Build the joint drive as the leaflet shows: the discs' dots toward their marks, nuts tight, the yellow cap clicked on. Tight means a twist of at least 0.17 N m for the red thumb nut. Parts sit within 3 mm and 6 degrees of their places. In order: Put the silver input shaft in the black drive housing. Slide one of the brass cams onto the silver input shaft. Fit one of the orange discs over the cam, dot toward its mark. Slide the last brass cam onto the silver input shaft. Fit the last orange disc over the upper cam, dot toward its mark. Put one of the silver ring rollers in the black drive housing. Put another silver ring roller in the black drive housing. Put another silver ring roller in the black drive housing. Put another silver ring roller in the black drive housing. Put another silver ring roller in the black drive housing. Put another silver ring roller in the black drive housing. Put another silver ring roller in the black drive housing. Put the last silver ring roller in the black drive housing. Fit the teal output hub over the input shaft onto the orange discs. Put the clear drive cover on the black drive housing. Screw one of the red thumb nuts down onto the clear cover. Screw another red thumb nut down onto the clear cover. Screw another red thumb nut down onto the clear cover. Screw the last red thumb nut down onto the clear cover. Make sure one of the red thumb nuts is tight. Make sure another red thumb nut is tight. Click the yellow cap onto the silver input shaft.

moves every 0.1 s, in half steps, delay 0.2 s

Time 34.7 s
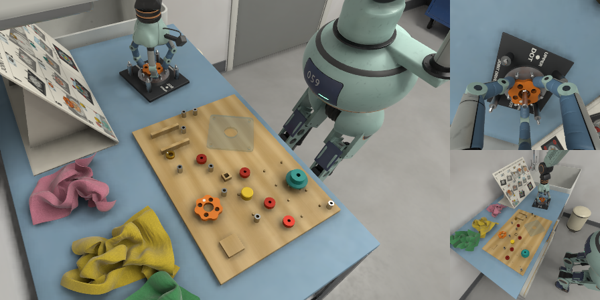C551 R455643440500600500417500444050t500472646i522511646m460523646e518519443

R503500501
R502502504
R501504502
R499504498
hold
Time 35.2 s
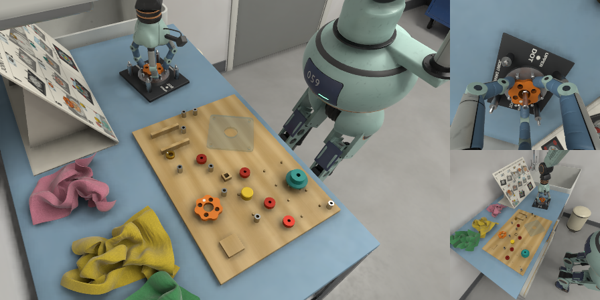C551 R456644440500600500417500444050t500472646i522511646m460523646e518519443

hold
hold
Rt500496500i502501499m494503500
Rt500495500
Rt500494500i502501499m494504500
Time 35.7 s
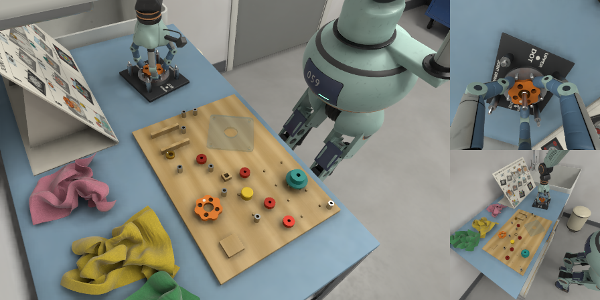C551 R455644440500600501417500444050t500472646i522511646m460523646e517520442

Rt500498500i504503500m497502500
R500502500i503503501m500501500
hold
Ri501502501
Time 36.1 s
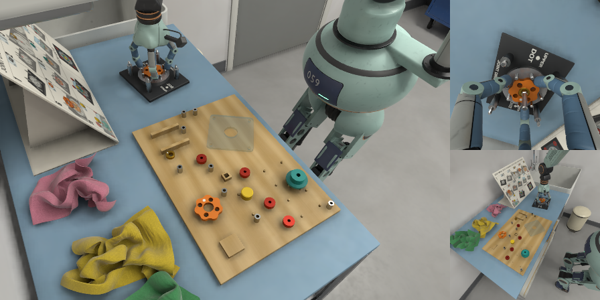C551 R455644440500600500417500444061t500466646i525513646m454526646e517520442

hold
Rt500499500
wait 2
R500484500t500504500i497498500m510494500
R500464500
R501450502m510494500
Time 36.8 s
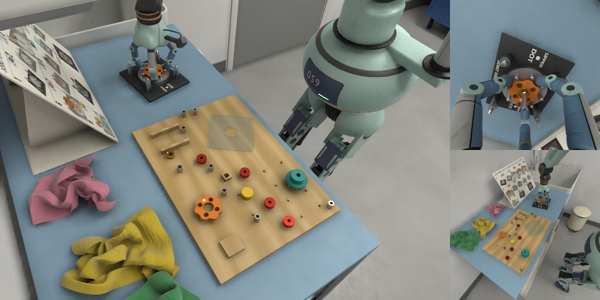C551 R455644440500600501417500444062t500466646i526515647m454527646e517520442

R501442497t500504500m510494500
R507448474500504500500t500504500m510494500
R512464446500506500500m510494500
R516490419499508498500i496498499m503498499
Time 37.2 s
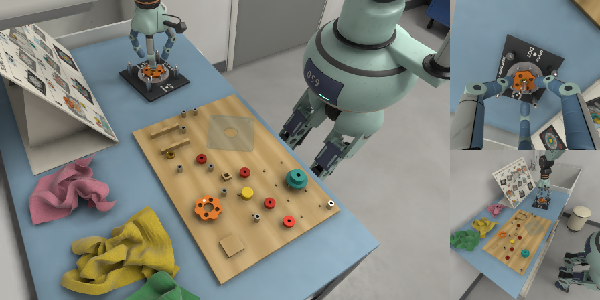C551 R456633439499600500417500445047t500471646i523513647m467519647e521514443

R518510405499512498500t500513495i483490492m515492494
R520518397500514500500t500502500i496498499m504498499
R522518396500512500500t500511496i488493494m515491495
R521518398498512501500t500493503i510506504m497501503
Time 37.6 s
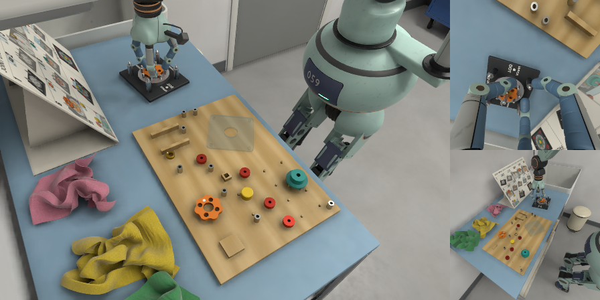C551 R459632421500600501413500451026t500479644i515508643m478513644e525512436

R522518400498512501500
R522518400499512498500
R521518398499512498500
R521520398498512501500
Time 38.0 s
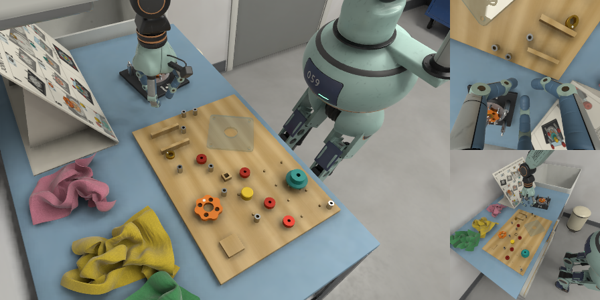C551 R464635399500600501409500459032t500476646i520511646m479512646e526515425

R520518406498512501500
R517516416498510501500
R515518434498508501500
R510518459
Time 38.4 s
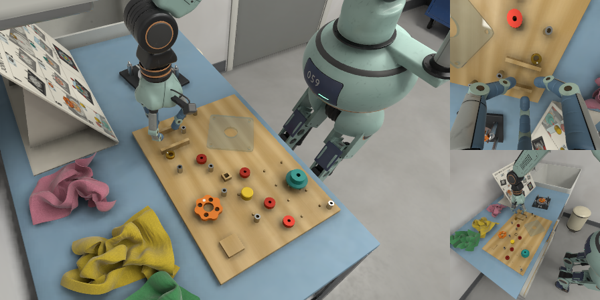C551 R469639378500600501405500468036t500474647i523513646m477513646e527521414

R504518482
R501510493
hold
hold
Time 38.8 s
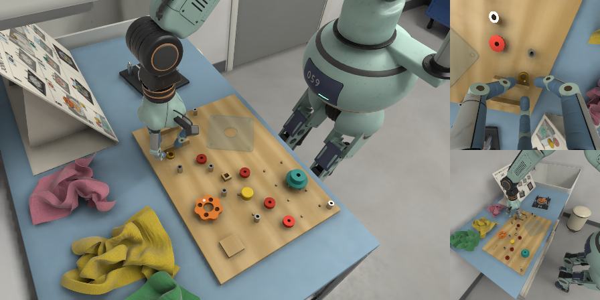C551 R470643370499600501404499470036t500474647i523513646m477513646e527525408

hold
hold
R500512500
R502522499
R495522496
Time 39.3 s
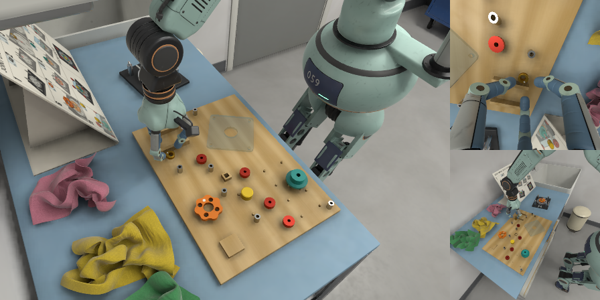C551 R470644370499600500405499470036t500474647i523513646m477513646e527526408

R488516490
R484510490
R483504489
R484502490
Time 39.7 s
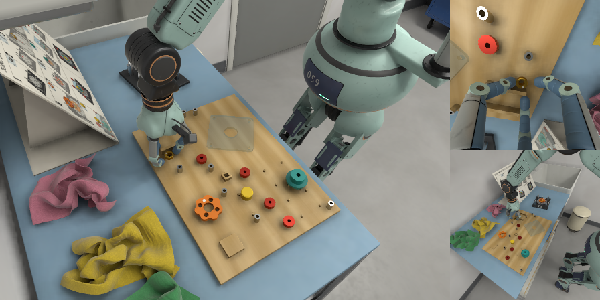C551 R469648369499600500405499470036t500474647i523513646m477513646e525529407

R486502491
R490502494500500500500
hold
hold
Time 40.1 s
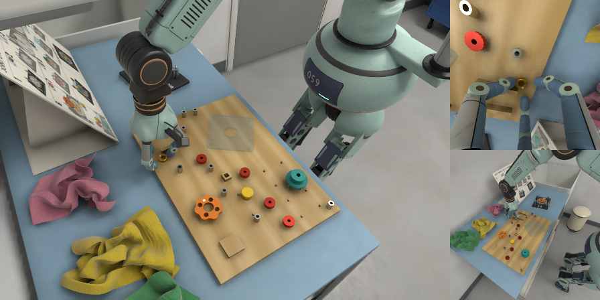C551 R466648367500600500405500470037t500473647i523513646m477513646e524533406

hold
R500484500t500504499i496498499m504498499
R500468500500506500500t500514494i483490492m517490492
R502462499500532500500t500526487i469482481m531483481
R504466500500560500500t500531481i464479471m536480471
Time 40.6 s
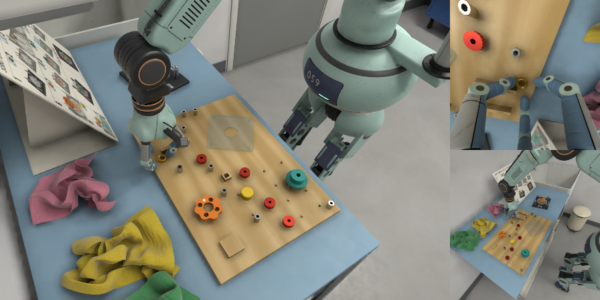C551 R465647367500600500405500470036t500474647i522513646m478513646e524532406

R504480500500578500500t500496503i504502504m496502504
R502492499499584498500t500486508i514509509m486509509
R502502499499588498500m485509509
R503504501500588500500m489507505
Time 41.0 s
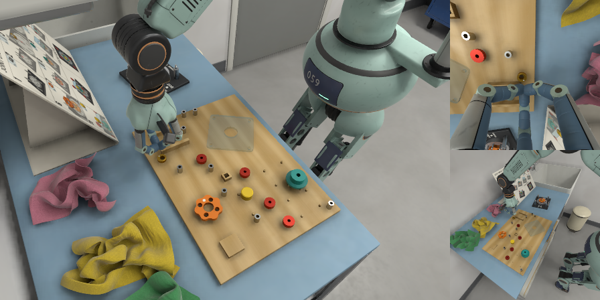C551 R466640367499600500400499508000t500491639i506502638m495502638e526528407

R504504500500588500500t500498500
R504502500500586500500m499501500
R504502500500588500500
R504504498500588500500
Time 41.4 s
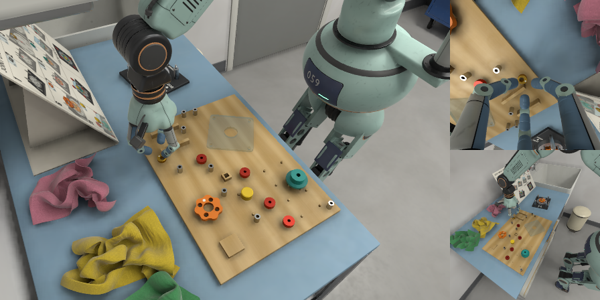C551 R467641367500600500426500567027t500478647i519510646m481511646e526528407

R504506498500588500500
R504508498500584500500
R503512501500560500500
R503516501500536500500
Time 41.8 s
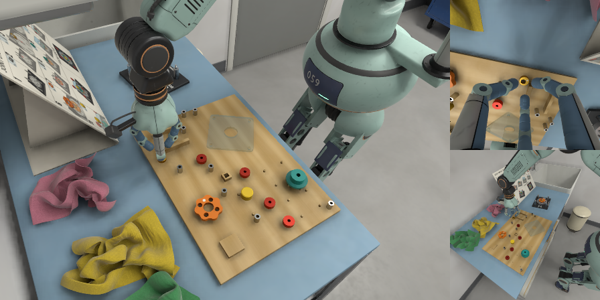C551 R467641366500600501483499599028t500479646i519510647m481511646e526528407

R500510500500516500500
R499502498
hold
hold
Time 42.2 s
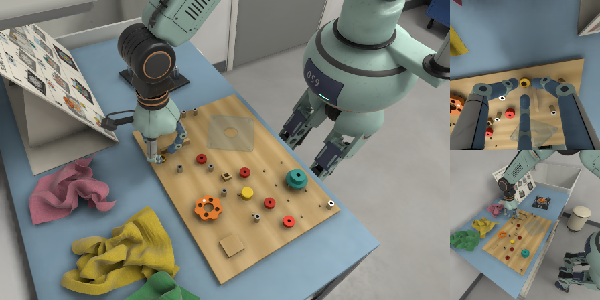C551 R468644367500600501514499599028t500479646i519510647m481511646e525529406

R500510500
R500520500500498500500
R500522500
R500518500500498500500
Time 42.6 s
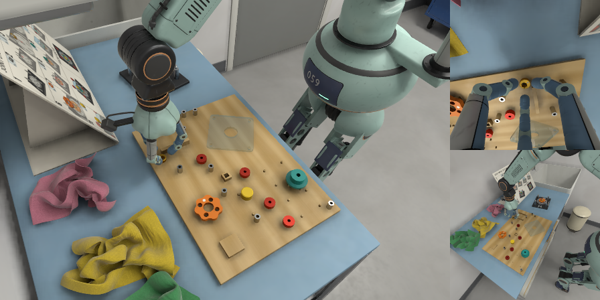C551 R468645366500600501514499599028t500479646i519510647m481511646e525530406

R500510500
hold
Rm500500501
Ri500501501
Rt500504501i496498501m503498501
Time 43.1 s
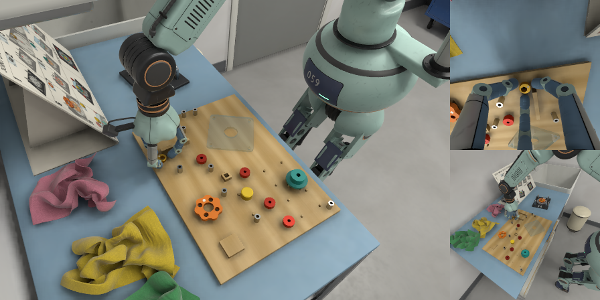C551 R468648366500600501513499599027t500479646i519510646m481511646e524532406

Ri496498500m504498500
Rt500504500i495498500m505498500
Rt500505500i495497500m505497500
Rt500503499i497498499m503498499
Rt500506497i493496496m506496496
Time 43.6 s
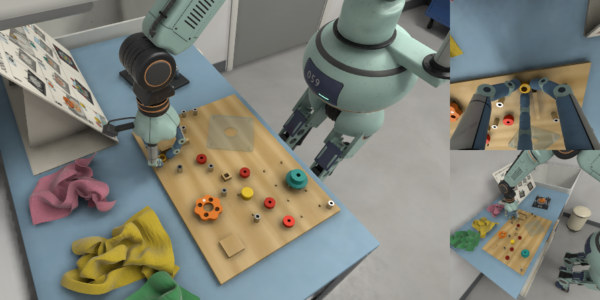C551 R468648366500600501513499599020t500482647i515509647m484509647e524532406

Rt500507496i490495494m509495494
Ri491495495
Ri492495496m508496496
hold
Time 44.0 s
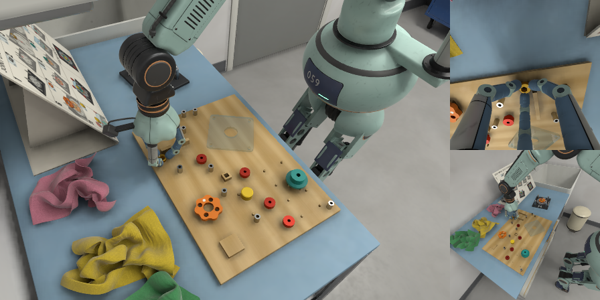C551 R468648366500600501513499599016t500484646i513508646m486508646e524532406

hold
R501486502
R501470506500494500500
R494458528500470500500
R491460552500444500500
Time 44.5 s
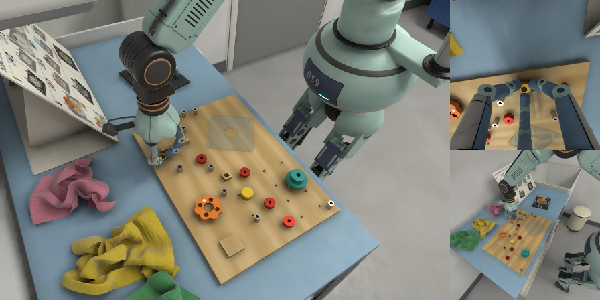C551 R468646367500600500512500599016t500484646i513508646m486508646e525531406

R486472568500428500500
R485482575500418500500
R485486580502414499500
R485488580503414501500
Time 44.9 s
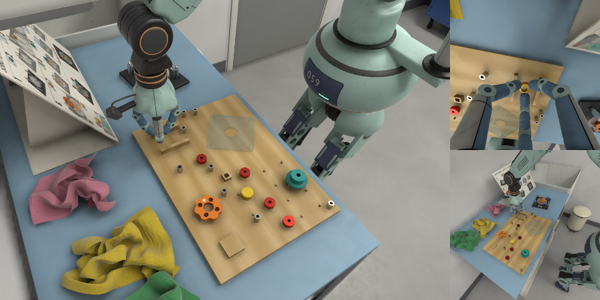C551 R466639378500600500469500595016t500484646i513508646m486508646e526524412

R484488581501412502500
R485488580500412500500
R485486578502414499500
R485486580502414499500
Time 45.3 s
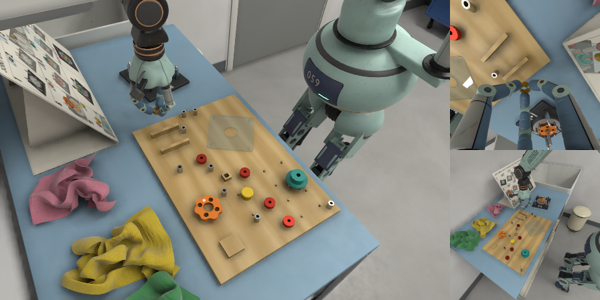C551 R463636396499600500418499557016t500484646i513508646m486508646e525519421

R485486578500414500500
R485488580500412500500
R485488580503412501500m508497497
R485488578503414501500
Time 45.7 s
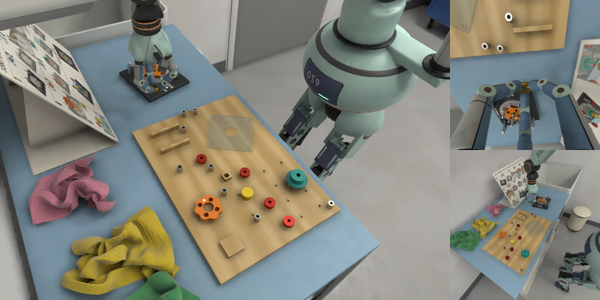C551 R459633413500600499400500497016t500484646i513508646m486508646e524515429

R485488578502414499500
R485488578502414499500
R485492571503422501500
R490500557501438502500
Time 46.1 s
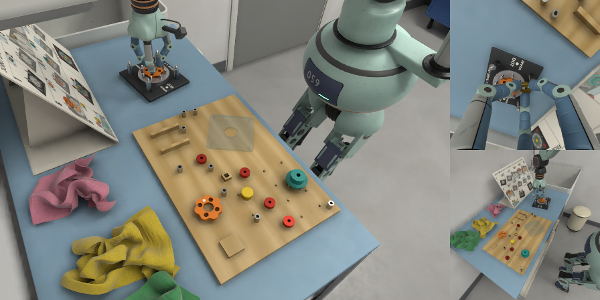C551 R456631430500600500423500437016t500485646i513508646m486508646e523513438

R494508537500460500500
R498514517502480499500
R498512505
hold
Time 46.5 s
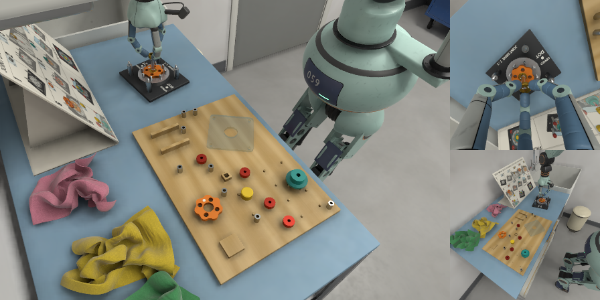C551 R454631440500600500453500412016t500485646i513508646m486508646e522513443

hold
hold
R499502498
R499504498
R500508500
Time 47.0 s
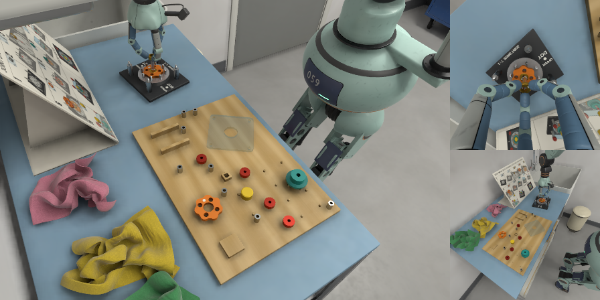C551 R454632441500600501454501411016t500485646i513508646m486508646e521514443

R500510500
hold
R500502500
hold
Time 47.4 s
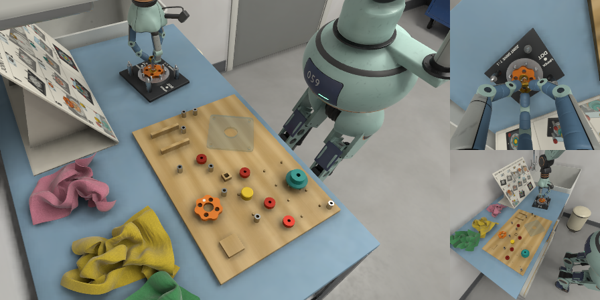C551 R454634441500600501454501411016t500485646i513508646m486508646e521515443

hold
R500520500
R500536500
R500532500
R500518500
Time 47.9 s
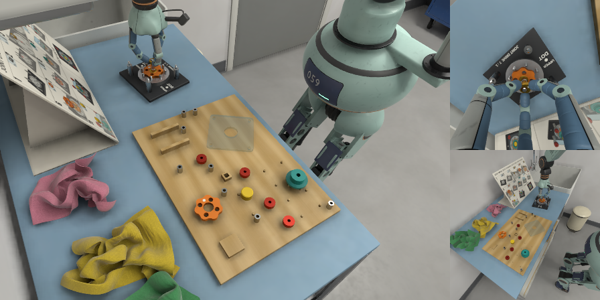C551 R454637441500600501454501411016t500485646i513508646m486508646e520516443

R500512500
R500510500
hold
hold
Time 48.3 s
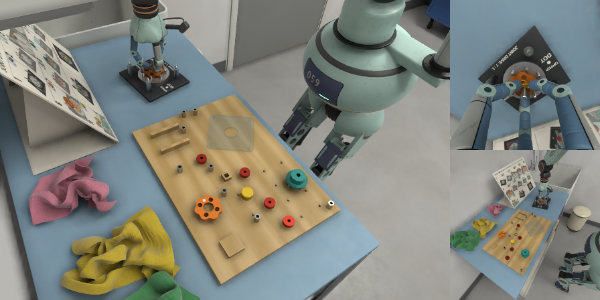C551 R454641441500600501454501411016t500485646i513508646m486508646e518519443

hold
hold
R500502500
R500504500
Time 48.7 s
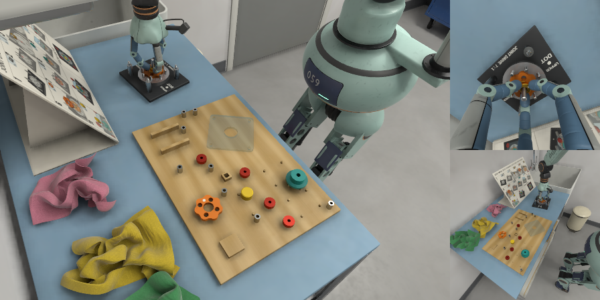C551 R454642441500600501454501411016t500485646i513508646m486508646e518519443

R500506500
hold
hold
hold
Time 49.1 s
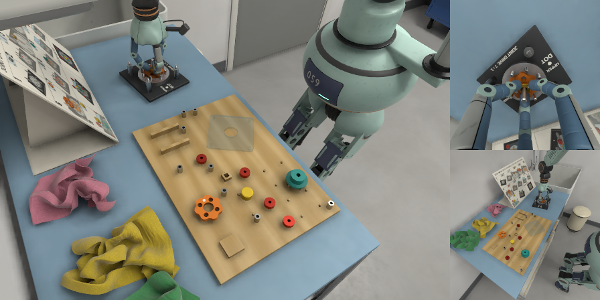C551 R454642441500600501454501411016t500485646i513508646m486508646e517520443

Rt500504498i495497497m506498497
Rt500501499i498499499m502499499
Rt500499500i501501500m499501500
Rt500498500i502501500m498501500
hold
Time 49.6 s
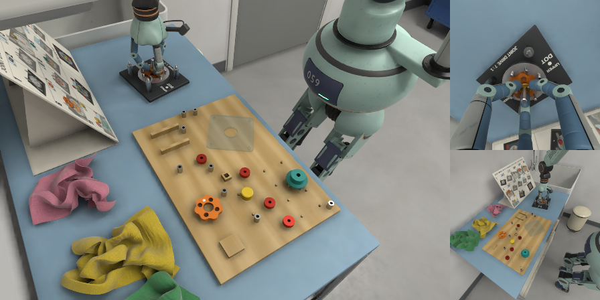C551 R454642441500600501454501411017t500484646i514508646m486509646e517520443

hold
Rt500499500
Rt500498500i501500500
Rt500498501m499500501
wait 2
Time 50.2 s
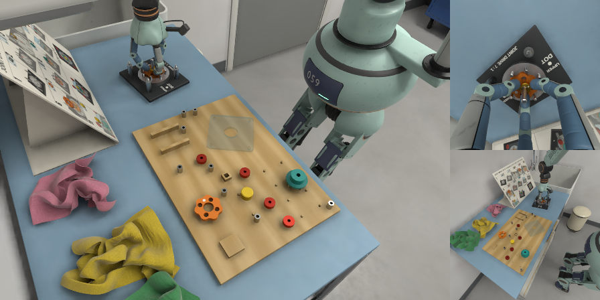C551 R454642441500600501454501411022t500481646i516509646m484510646e517520443

R500482500t500493500i507504501m494504500
R500464500t500482500i516510501m484509500
R501446497
R505440488500498500500
R518456457500492500500
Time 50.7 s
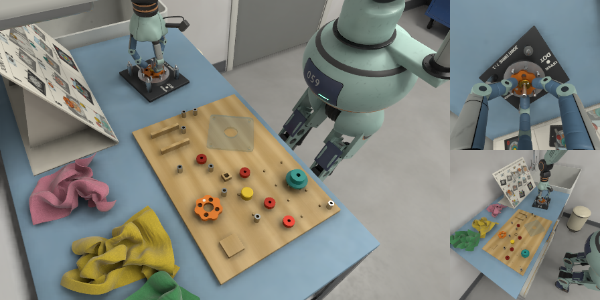C551 R454639441500600501454501411035t500474647i522513647m478513647e519518443

R530482423500488500500
R537500404500486500500
R540506395499484498500
R540512395499482498500
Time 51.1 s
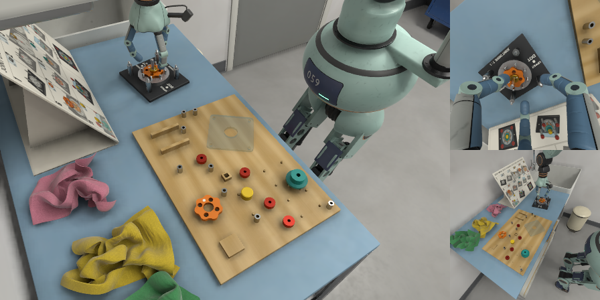C551 R458630432500600501459501409059t500462647i532519647m467519647e525512439

R539512398500482500500
R542512399500484500500
R541510397499484498500
R539510398499484498500
